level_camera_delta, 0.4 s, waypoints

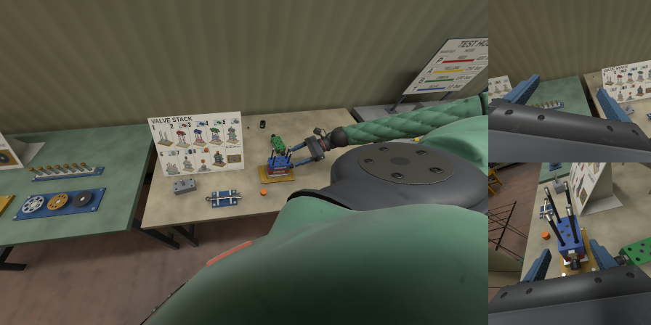R 237 607 472, -84 53 -11, -12 1 99, 74. L -639 210 188, -3 30 95, 94 34 -7, 110. Base. Head -35 54. Camera 739, 0 81 59, 100 0 0

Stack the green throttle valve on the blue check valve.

R505426502500500500500 L499429501 B500500500
